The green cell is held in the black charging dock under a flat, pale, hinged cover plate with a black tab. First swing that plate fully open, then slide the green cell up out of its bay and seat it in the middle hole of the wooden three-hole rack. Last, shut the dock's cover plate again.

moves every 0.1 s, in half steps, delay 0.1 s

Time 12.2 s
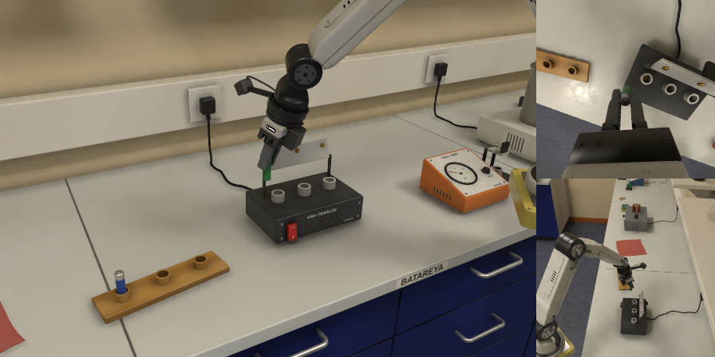C526 R497594452470594518551500586013

R416514425500480500500
R416514425500480500500
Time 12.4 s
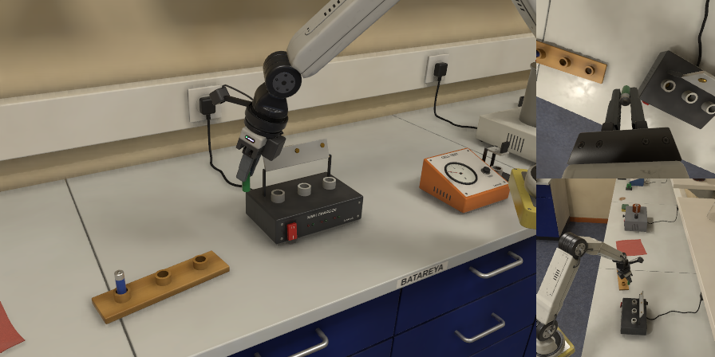C526 R488596443469594516545500589013

R415514423500480500500
R416518425498482501500
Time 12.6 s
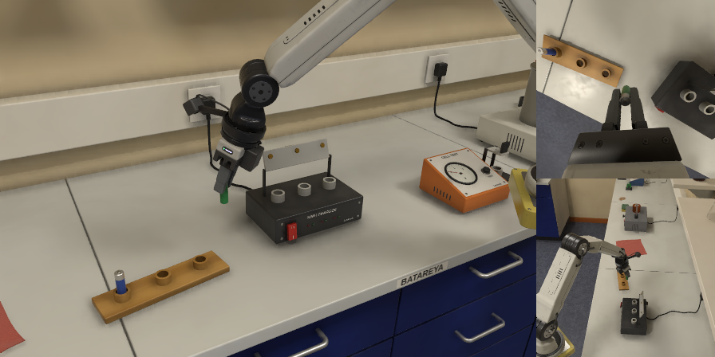C526 R479597435469594513538500592013

R420528429498482501500
R429536434501482502500
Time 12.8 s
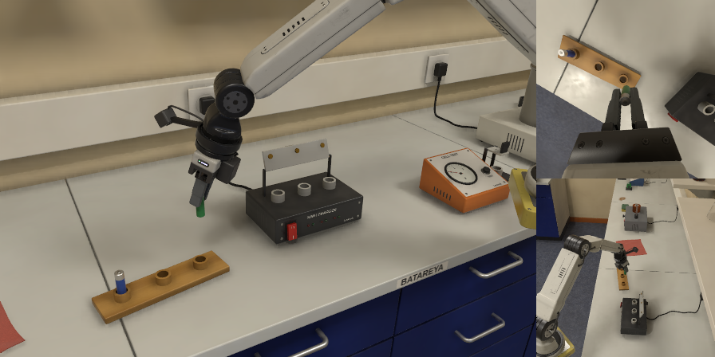C526 R470599427468594511532500595013

R446538451501484502500
R465536468500486500500
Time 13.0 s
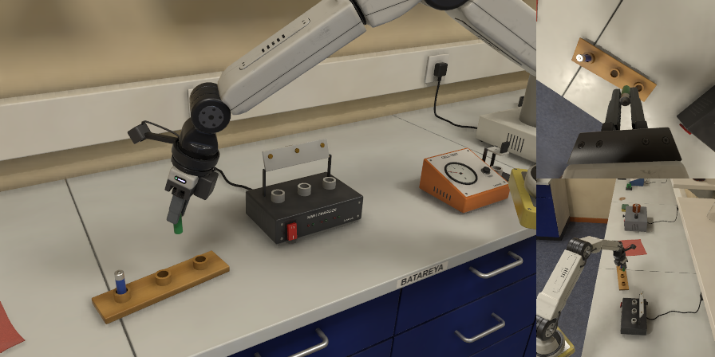C526 R462603420467594509525500597013

R482522484498492501500
hold
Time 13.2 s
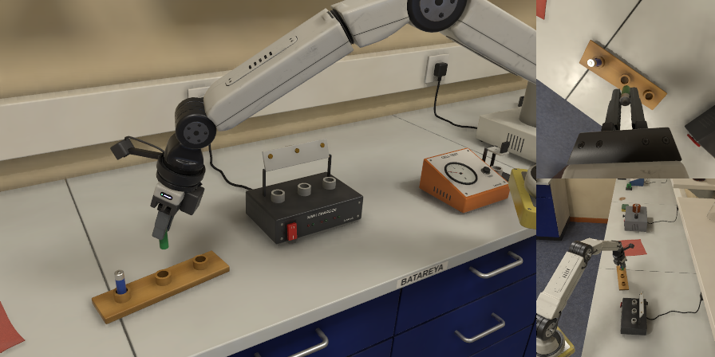C526 R458607416467594507520500598013

hold
hold
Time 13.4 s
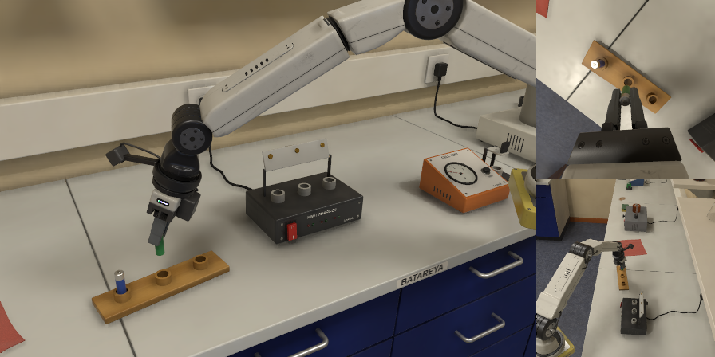C526 R457608415466594506519500598013

R500500500
R500502500
R501516502
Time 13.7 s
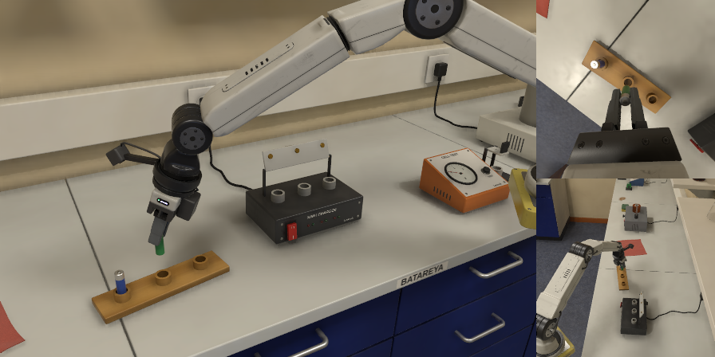C526 R457608415466594506519500598013

R501530502
R501540502
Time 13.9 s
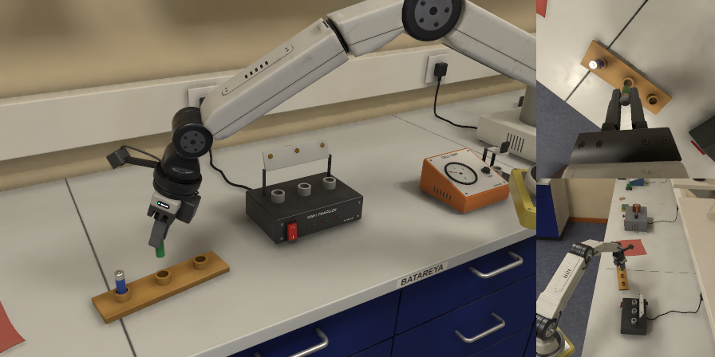C526 R457610415466594506519500598013

R499542503
R499538503
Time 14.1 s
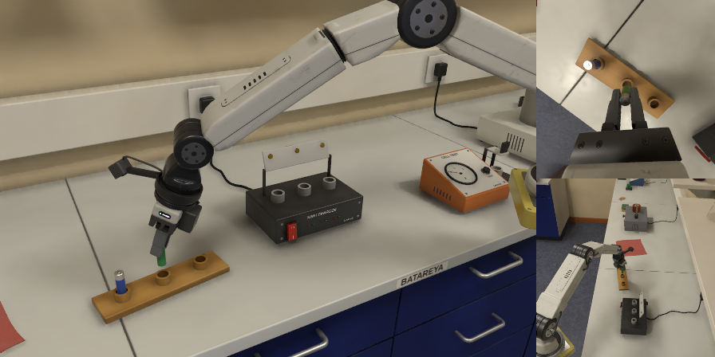C526 R457614416466594506519500598013

R500532500
R500526500
